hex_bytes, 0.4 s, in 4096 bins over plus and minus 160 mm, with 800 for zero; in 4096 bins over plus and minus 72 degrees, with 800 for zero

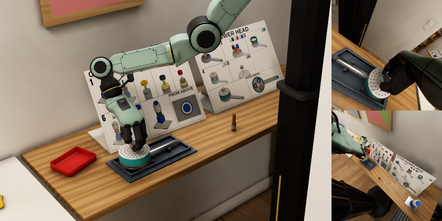R -135 818 1345, 1 100 0, 60 0 -80, 26, tips 20 31 149, 31 75 150, 8 76 150, -13 48 80. Base. Camera 908, -2 46 89, 100 4 0

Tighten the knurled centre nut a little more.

7FE7FE8018057FEAF2F2880B89B7DA7F37B07E380079E7DF8008017C2800800800
